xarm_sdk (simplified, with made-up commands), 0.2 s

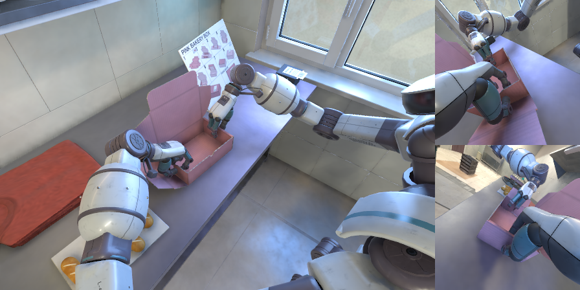R 733 -10 42, 1 18 -98, -8 98 18, 2, tips 23 42 152, 25 71 153, 9 58 76. L 695 222 31, -4 -11 -99, -8 99 -10, 0, tips 24 -45 132, 34 -66 136, 9 -56 79. Camera 238 505 738, 47 -49 -73, -69 -72 4
right.set_servo_cartesian([733.4, -9.7, 42.4, 169.7, 1.3, -175.4])
right.set_gripper_position(16)
right.move_thumb(22.6, 41.9, 152.2)
right.move_index(24.6, 71.0, 152.5)
right.move_middle(9.0, 58.1, 76.3)
left.set_servo_cartesian([694.9, 222.4, 31.0, -174.1, -2.8, -175.9])
left.set_gripper_position(0)
left.move_thumb(23.9, -45.2, 131.7)
left.move_index(34.0, -65.8, 135.8)
left.move_middle(8.7, -55.5, 78.9)

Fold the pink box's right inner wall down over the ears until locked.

right.set_servo_cartesian([733.2, -8.4, 27.4, 169.8, 0.2, -175.5])
right.set_gripper_position(21)
right.move_thumb(22.6, 41.4, 151.7)
right.move_index(24.2, 74.5, 153.0)
right.move_middle(8.8, 58.1, 78.8)
left.set_servo_cartesian([696.8, 224.8, 36.7, -174.0, -2.8, -176.1])
left.move_thumb(24.4, -42.7, 132.2)
left.move_index(34.0, -69.8, 135.8)
left.move_middle(8.8, -55.1, 81.0)
